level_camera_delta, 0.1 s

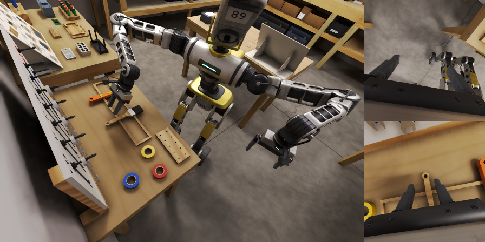R -241 646 531, -43 83 -35, -64 0 77, 46. L 413 549 280, 0 100 0, -82 0 58, 110. Base. Camera 760, 12 79 60, 99 -16 0

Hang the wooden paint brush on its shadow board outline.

R509524509509500488500 L500500500 B500500500
